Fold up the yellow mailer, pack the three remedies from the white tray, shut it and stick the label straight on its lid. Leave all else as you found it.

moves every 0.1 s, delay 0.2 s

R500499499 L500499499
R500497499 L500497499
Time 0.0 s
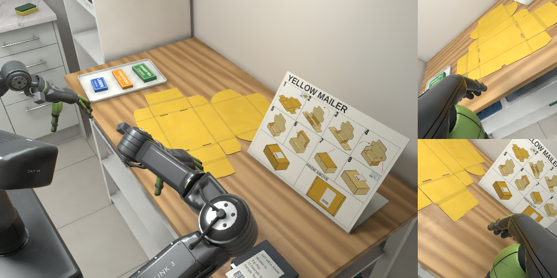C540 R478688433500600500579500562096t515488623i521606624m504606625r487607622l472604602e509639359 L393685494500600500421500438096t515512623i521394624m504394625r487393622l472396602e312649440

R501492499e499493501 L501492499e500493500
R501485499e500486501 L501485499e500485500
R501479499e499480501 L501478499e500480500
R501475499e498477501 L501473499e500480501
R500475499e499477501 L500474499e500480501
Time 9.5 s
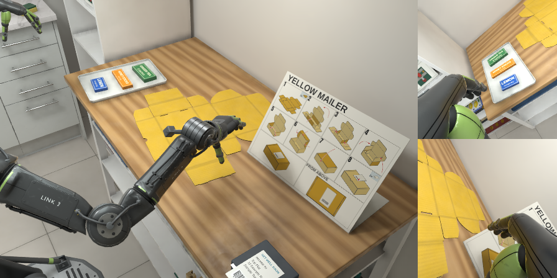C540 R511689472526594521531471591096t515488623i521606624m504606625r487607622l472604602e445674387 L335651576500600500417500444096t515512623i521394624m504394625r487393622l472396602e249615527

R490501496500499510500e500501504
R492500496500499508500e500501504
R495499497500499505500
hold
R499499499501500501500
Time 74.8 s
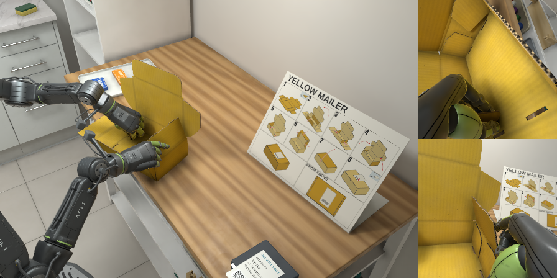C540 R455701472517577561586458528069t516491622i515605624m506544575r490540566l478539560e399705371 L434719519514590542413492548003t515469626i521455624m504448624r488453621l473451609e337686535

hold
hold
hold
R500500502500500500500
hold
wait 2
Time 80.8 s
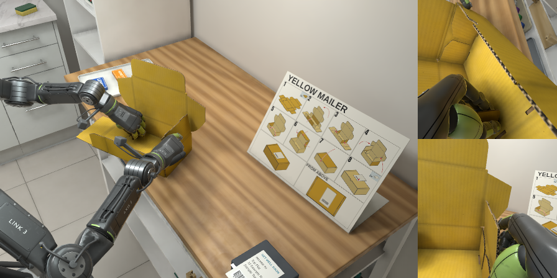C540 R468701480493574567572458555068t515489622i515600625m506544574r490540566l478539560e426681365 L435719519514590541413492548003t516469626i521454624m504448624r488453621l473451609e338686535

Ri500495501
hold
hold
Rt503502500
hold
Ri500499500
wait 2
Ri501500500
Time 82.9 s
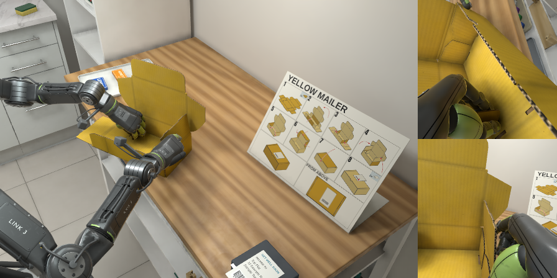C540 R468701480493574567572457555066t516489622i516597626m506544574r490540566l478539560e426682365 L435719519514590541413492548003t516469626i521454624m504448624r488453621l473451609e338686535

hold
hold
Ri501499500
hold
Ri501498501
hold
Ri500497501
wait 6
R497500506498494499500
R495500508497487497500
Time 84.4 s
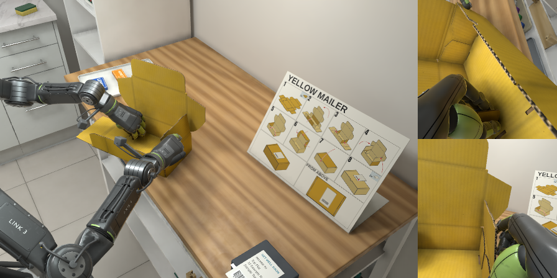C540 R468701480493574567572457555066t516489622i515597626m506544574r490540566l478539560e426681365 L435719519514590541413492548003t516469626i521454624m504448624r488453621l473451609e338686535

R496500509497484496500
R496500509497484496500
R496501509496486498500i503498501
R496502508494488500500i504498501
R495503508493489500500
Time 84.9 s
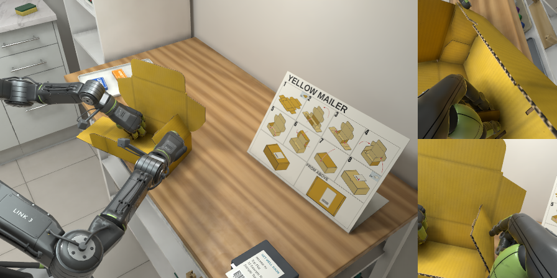C540 R466701482483578560555457572066t519489622i513597626m506544574r490540566l478539560e435669367 L435719519514590542413492548003t516469626i521454624m504448624r488453621l473451609e338686535

R496503507492490500500
R496504507492491500500
R496505507491493500500t499502500
R496505507489497498500i502499500
R496505507487500496500i501499500e510483510
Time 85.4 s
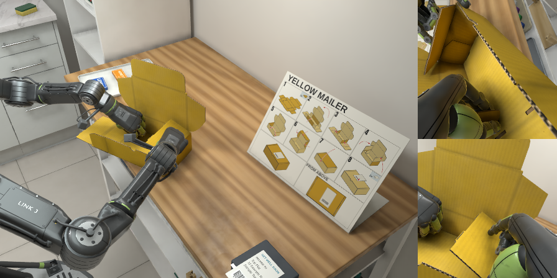C540 R465702484474585547542466584066t519489622i516597626m506544574r490540566l478539560e438668374 L435719519514590541413492548003t516469626i521454624m504448624r488453621l473451609e338686535

R495505507486502495500t499502501e510483511
R495505507486502495500
R495505507486503494500i500499501
R496506507485503494500i499499500
R496506507483503493500i499498500
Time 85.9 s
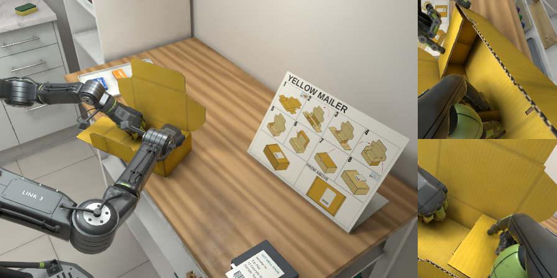C540 R463704486482595527541483590066t517489622i517597626m506544574r490540566l478539560e443660380 L435719519514590541413492548003t516469626i521454624m504448624r488453621l473451609e338686535

R496506508483503492500
R496506507483503492500i499499500
R496506507483503492500
R497507506482503492500t502503500i499498500
R497507506482502492500t503503500i500497501
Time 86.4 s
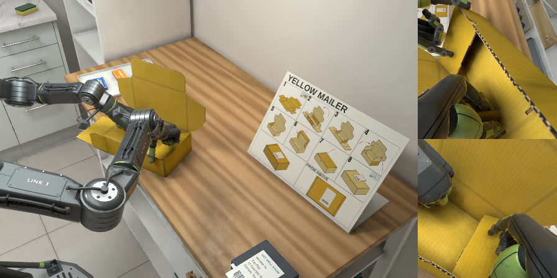C540 R462706487497600499545502589066t515489622i516597626m506544574r490540566l478539560e445656392 L435719519514590541413492548003t516469626i521454624m504448624r488453621l473451609e338686535

R498507506482502492500
R498507505482502492500i500496501
R500508503482501492500t504503501
R501508502482500493500e495491531
R502508501482500493500
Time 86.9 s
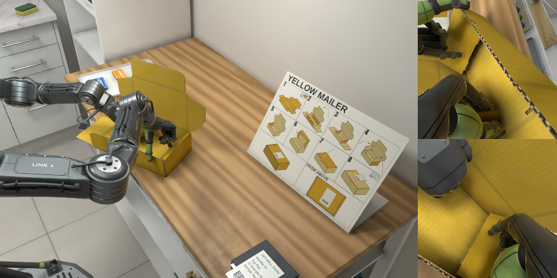C540 R461709487511594469549522584066t515489622i516596626m506544574r490540566l478539560e444653407 L435719519514590541413492548003t516469626i521454624m504448624r488453621l473451609e338686535

R502509500483500493500i499499500
R505507498488499495500
R508505496494498497500
R511504495498498498500
R512504494499498498500
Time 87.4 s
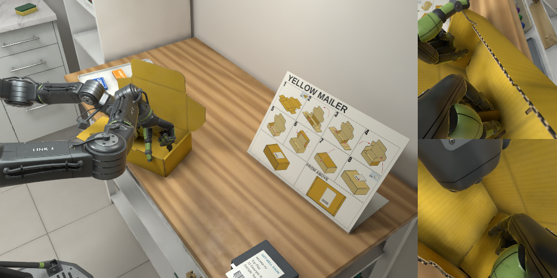C540 R462711485522582446551538578066t518488622i516595626m506544574r490540566l478539560e442650417 L435719519515590541413492548003t516469626i521453624m504448624r488453621l473451609e338686535

R513503493499498498500i498500500
R513502492498499499500t497503501
R514501491498499499500
R515501490499500499500t497502500i496501499
R515500489499501498500
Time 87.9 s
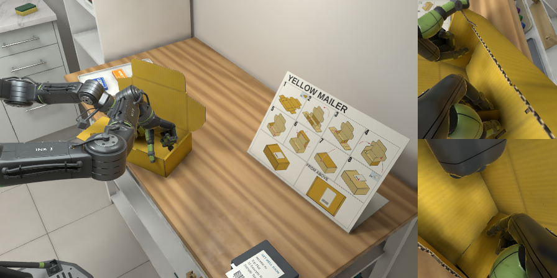C540 R465710484526581448546537581064t520490623i520595627m506544574r490540566l478539560e443649415 L435719520515590541413493548003t516468626i521452624m504448624r488453621l473451609e338686535

R515499489500501498500t498501500i493500499
R514498489500501497500t498498501i490498500
R514498490500502497500t498497501i489496500
R513498491500503497500t499497500i488493500
Ri487491501
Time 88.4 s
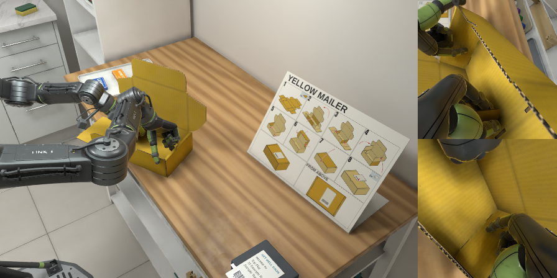C540 R467709482530582451541535584068t516490623i523602625m506544574r490540566l478539560e444649410 L435719519515590541413493548003t517468625i521452625m504448624r488453621l473451609e338686535

Ri487490501
Ri488489501
Ri488489501
Ri488489501
R509500495500504498500i488489500
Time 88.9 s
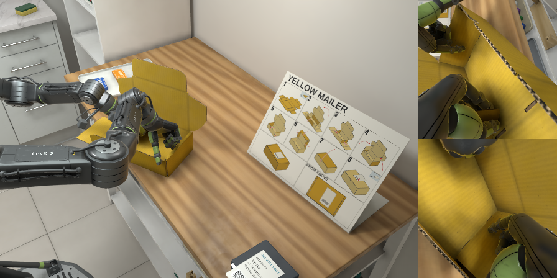C540 R468709482530582452540535585069t516488623i518601625m506544574r490540566l478539560e445649409 L435719519515590541413493548003t517468625i521452625m504448624r488453621l473451609e338686535

R509498495503506503500
R510496494506508507500i490491500
R510495494508508509500
R510496494508508510500
R509497495507508509500i493494500
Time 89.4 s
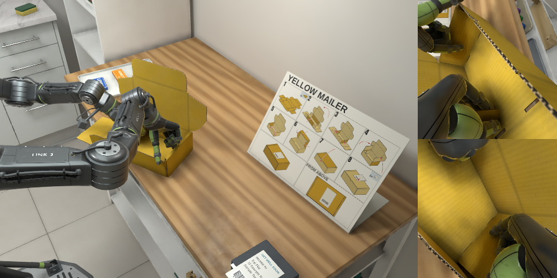C540 R467708482521588456540533585068t516488623i514598626m506544574r490540566l478539560e445649406 L435719519515590541413493549003t517468625i521452625m504448624r488453621l473451609e338686535

R508499495506507507500
R507502496504505504500i494496499
R506504496501504501500
R506506496500504500500i495498499
R506508496i496498500
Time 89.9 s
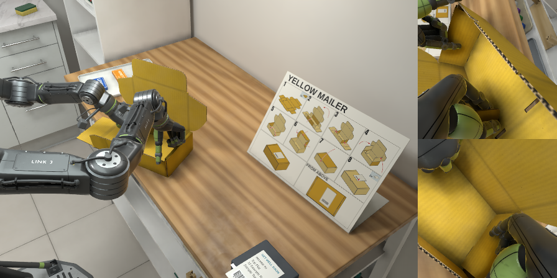C540 R468707482505594466541529587067t516488623i512596626m506544574r490540566l478539560e445651402 L435719519515590541413493548003t517468625i521452625m504448624r488453621l473451609e338686535

R506510495499503500500i497499500
R505511495498503501500i498499500
Ri498500499
Ri499500500
Rt499502501
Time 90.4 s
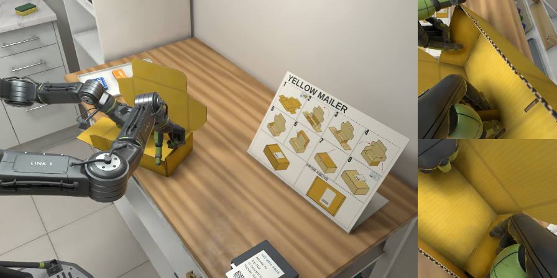C540 R467709482503595467541528587068t515487623i512596626m506544574r490540566l478539560e445652402 L435719519515590541413493548003t517468625i521452625m504448624r488453621l473451609e338686535

Ri499500500
Ri499500500r501500500
Rt500503501i500501500
Rt500503501
R504503497497502497500i501501499
R502500499493501493500i501502499r499500500e500493509
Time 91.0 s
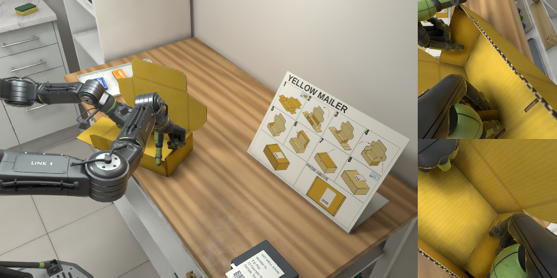C540 R468709482503594467542529586068t515486623i514597626m506544574r491540566l479539560e445652402 L435719519515590541413493548003t517468625i521452625m504448624r488453621l473451609e338686535

R501497502491501491500t500503501
R499495504491501490500t500503501
R498495505492500490500i498500500
R497497504492500491500i498499500
R497501505494500494500t500499500
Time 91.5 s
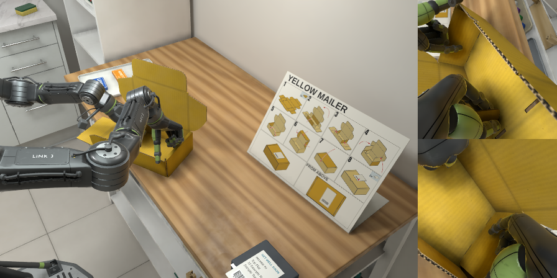C540 R467707483518587455546533582067t515489624i516599625m506544574r490540566l478539560e444649409 L435719519515590541413492548003t517468626i521452624m504448624r488453621l473451609e338686535

R497506505496500497500i499498500
R497509504497500498500t500498499i500504499
R496510504497500498500i501507499
R496510505497499498500i501508499
R497509506498499499500t503504502
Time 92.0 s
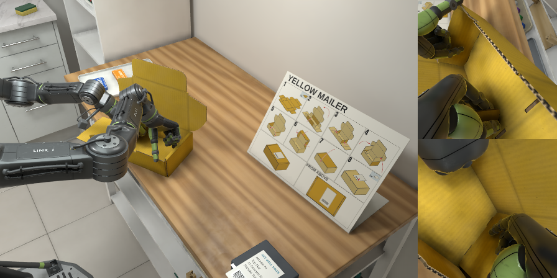C540 R466710484524582448549536579073t513484622i515601625m506544574r490540566l478539560e443649415 L435719519515590541413492548003t517468626i521452624m504448624r488453621l473451609e338686535

R500507504499500499500
R503504501500499499500t506507503
R504502499500499500500t507511504
R506501498500499500500t507513505
R507501497t505514505
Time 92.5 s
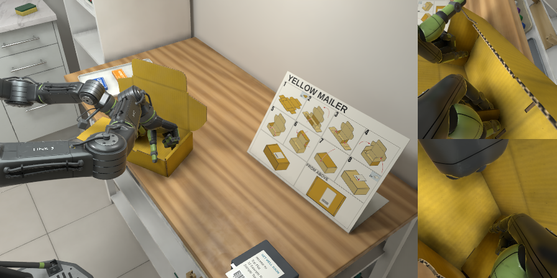C540 R466711485526580446548538579078t514480620i516604624m506544574r490540566l478539560e442650417 L435719519515590541413492548003t517468626i521452625m504448624r488453621l473451609e338686535

R507500496501498500500t504514505
R508499496501497500500t502514504
R509499495t501514504
R509499495501498499500t499514504i499502499
R509499494502498499500t498514504r501500501
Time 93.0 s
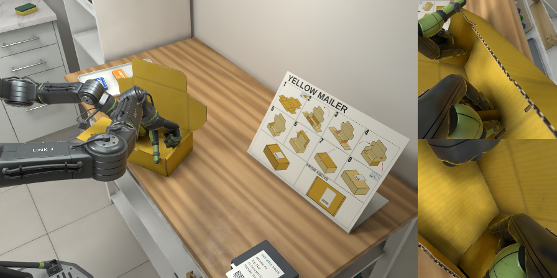C540 R468710483528580447545538581073t519486622i517604624m506544574r490540566l478539560e443649415 L435719519515590541413493548003t517468625i521452625m504448624r488453621l473451609e338686535

R510498494502498499500
R510497494502499499500i496501499
R509497495502500498500t497507502i496501500
R508498496t496505501
Rt496502501i494499500
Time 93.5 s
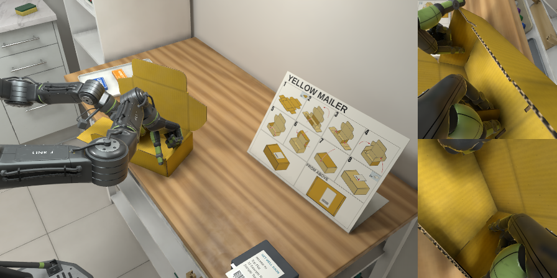C540 R469709482531581451541535584066t518494625i520607624m506544574r491540567l479539560e444649410 L435719519515590541413493548003t517468625i521452625m504448624r488453621l473451609e338686535

Rt496501500i493497500
Rt497499500i492497501
R507499498501503500500t497499499i491496500
R508497497504505505500t498498499i490496501e502497493
R508495497507507509500t499498499e503496490
R507494496509507510500i490495501
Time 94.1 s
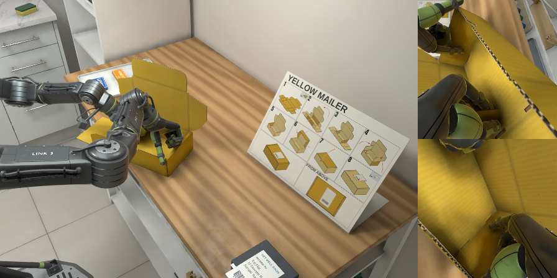C540 R469709482530583452540534585069t513492624i520608623m506544574r491540567l479539560e445649409 L435719519515590541413493548003t517468625i521452625m504448624r488453621l473451609e338686535

R507495496509507510500t502497499i490494500
R507496495508507510500i491494500
R507498495506507508500
R506502495503505504500t501499500
R506505495501504502500i494499499
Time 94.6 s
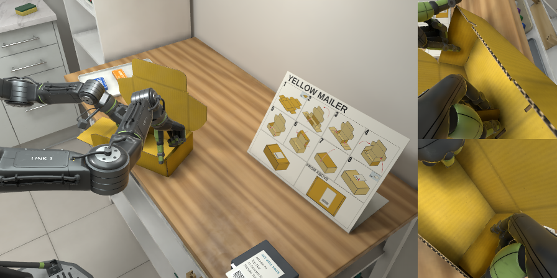C540 R469707482509593464540530587070t515489623i514604624m506544574r491540567l479539560e446649403 L435719519515590541413493548003t517468625i521452625m504448624r488453621l473451609e338686535

R506507495i495500499
R506509495499504501500
R506511494i496502499
R506513494499503502500i497503498
Ri498504498m500501501 L495522503
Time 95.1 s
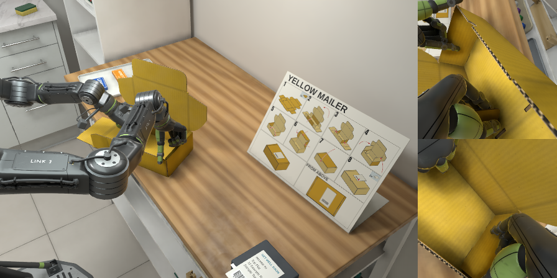C540 R469707483505595468541528587069t515488623i512601625m506543573r491540567l479539560e445650402 L435719519515590541413493548002t517467625i521451625m504448624r488453621l473451609e338686535

Ri499505498m500501502
Ri500506498
Ri501506498
Ri502505498
Ri502503499m501501501
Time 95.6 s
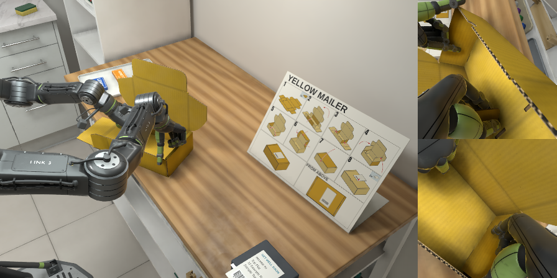C540 R468708483505595469541527587071t515488623i511605623m506543574r491540567l479539560e445651402 L435719519516590541413493548002t517467625i521451625m504448624r488453621l473451609e338686535

R507506494i502503499m501501501
R507508494498503502500i502501500
R507509494499503503500
R507509494i501500500
R507510494499504503500r499500499
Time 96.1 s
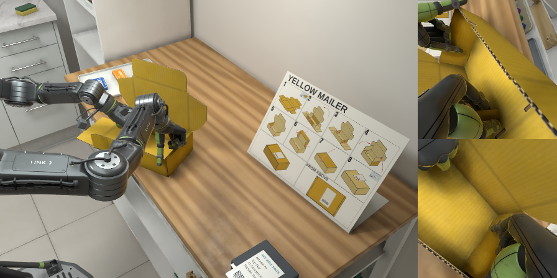C540 R468710483504595468541528587072t515487623i515606624m506543574r491540567l479539560e445651402 L435719519515590541413493548002t517467625i521451625m504448624r488453621l473451609e338686535

R507512494499504503500
hold
Rt501502501m501502501
Rr499501500
R507512493t501503501
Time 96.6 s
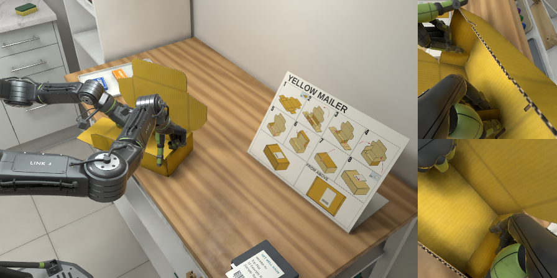C540 R468710483503595470542526587071t514486622i515603625m506543574r490540566l479539560e445652402 L435719519516590541413493548002t517467625i521451625m504448624r488453621l473451609e338686535

hold
R505508495495502500500t501502500m501501502
R502503498491501496500
R499498501489501494500t500499500m501501502
R497494504489500492500
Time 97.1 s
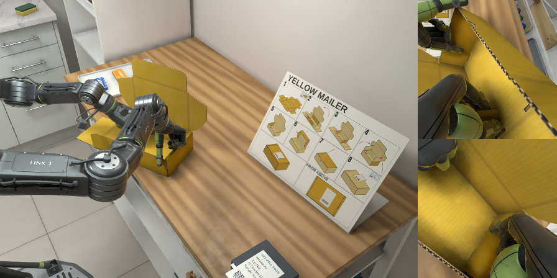C540 R468710482507593465542529586068t516490623i515603625m506544574r490541566l479539560e445651404 L435719519515590541413493548002t517467625i521452625m504448624r488453621l473451609e338686535

R496496506490499491500t500499500
R496503505490497490500r500499500
R496509504490497490500m499499499
R496511504490497490500r501500500
R498511503492497491500t501502501
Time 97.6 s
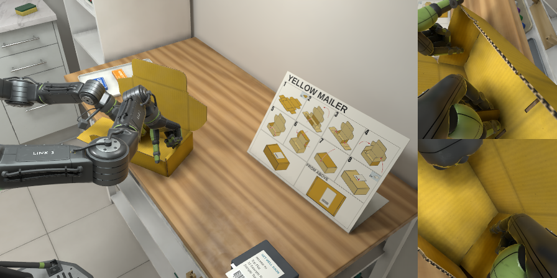C540 R467710483524583449546537581073t514486622i515603625m507545576r489540566l478539560e443649413 L435719519515590541413492548003t517468626i521452624m504448624r488453621l473451609e338686535

R500509502494497493500t503505502e497498509
R504507500497498496500t504508503e499498503
R507505498t506511504
R509504496t506513505
R511504495t505515505
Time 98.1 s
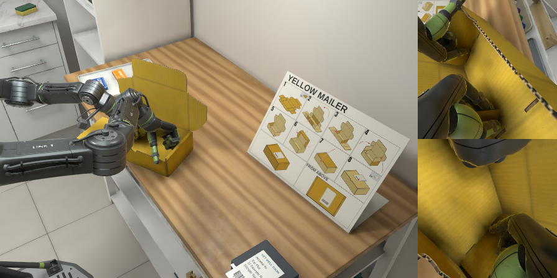C540 R467712483535574443546540579079t513480620i516603625m506544575r490540566l478539560e442649418 L435719519515590541413493548003t517468625i521452625m504448624r488453621l473451609e338686535

R512503494t505514505i498503499
R513502493500501499500t504516505
R515501493500501499500t504516505i497503498
R517500492t503517505
Rt502517505i496502499
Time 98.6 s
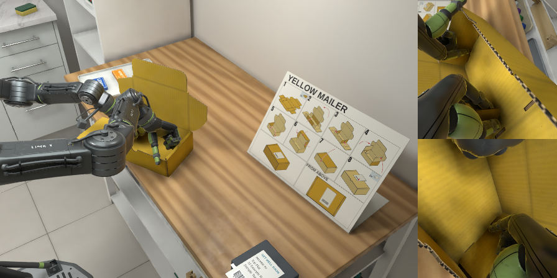C540 R468711483537574443543540581076t516484622i517606624m506544575r490540566l478540560e442648417 L435719520516590541413493548002t517467625i521450625m504448624r488453621l473451609e338686535

R515502492
Rt500515504i495499500
Rt500515504i495498500r500499500
Ri494497501
R514502494501503499500t499515504i493496501
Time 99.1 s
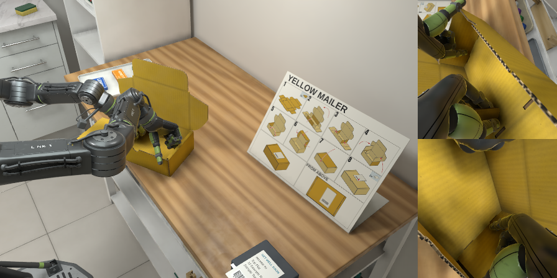C540 R469710483537574444543540581074t517487623i518609623m506544575r490540566l478539560e443648416 L435719519516590541413494549002t517466625i521450625m504448624r488453621l473451609e338686535

R516500495
R517498496500502499500t499513503i493495501r501501500
R516497496i492494501
R514496496500503498500t498509502i492492502
R512495496501503498500t497505501i491491502r500501501
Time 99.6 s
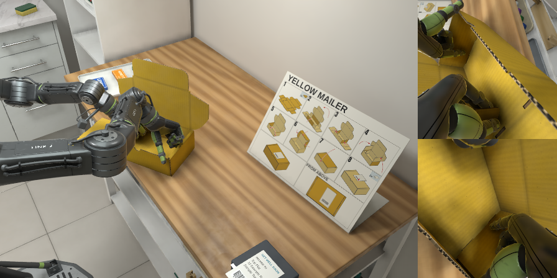C540 R471709483538574445541540582067t517494625i518610622m506544575r490540566l478539560e443647416 L436719519516590541413493549002t517466625i521450625m504448624r488453621l473451609e338686535

R511494496502503498500t497503501i491489503
R510492495502503498500t497501500i490488503r499500500
R510493495t498499500i490488503
Rt499497499
Rt501494498i490489502
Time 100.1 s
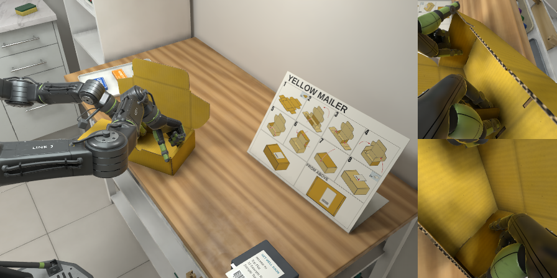C540 R472708483538575447539539583065t514496625i519608623m506544575r490540566l479539560e444646414 L436719519516590541413493549002t517466625i521450625m504448624r488453621l473451609e338686535

Rt501494498i489489502
R509497494t501495499
R510497494503505502500i489488502
R510497494507506507500i488488502
R511497494510507510500i488489501
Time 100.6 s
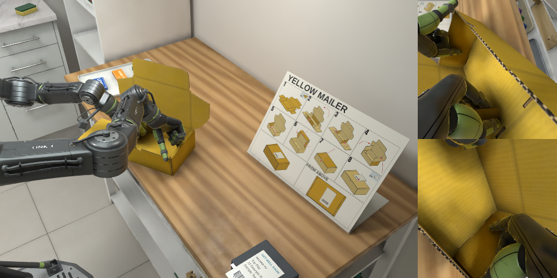C540 R472707483536577448539538584071t515489623i518606624m506544575r490540566l478539560e444646414 L436719519516590540413494549002t517466625i521450625m504448624r488453621l473451609e338686535

R511496494511507510500i488489501
R511496494511507511500i488490501
R511497494510507511500i489492500
R510499494507506508500
R510502494504506503500i492496500m500500499
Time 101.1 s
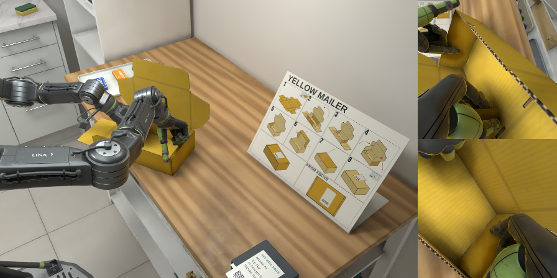C540 R472707484514591462535532588069t515488623i512601625m506544575r490540566l478539560e445649406 L436719519516590540413494549002t517466625i521450625m504448624r488453621l473451609e338686535

R510505494502506501500i494497500
R509508493501505501500i494499499m501500500
R509510492500505501500i495501499
R509512492499505502500i496503498
R509512491i496505498
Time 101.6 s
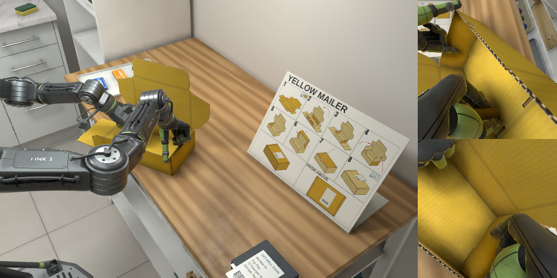C540 R472708484509594467535528589067t515488623i511598625m506543574r490540566l478539560e445650405 L436719519516590541413494549002t517465625i521449626m504448624r488453621l473451609e338686535

Ri497506497
Ri498507497m500501502
Ri499507497
Ri500508497
R507507493i501508497m501502502
R503502495i502508497e501494502
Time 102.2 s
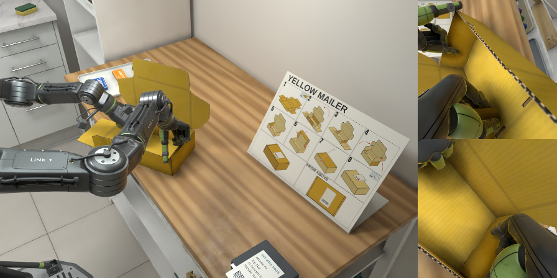C540 R472708485509594468536527589069t515488623i511602624m506543574r490540566l478539560e445650404 L435719519516590541413494549001t517465625i521449626m504448624r488453621l473451609e338686535

R499497500497503503500i502507498e500494505
R496493505497501504500i503503499
R493492512495498506500i502500500
R491494518492496509500m500500499
R491497521490494510500i501498501m499499499
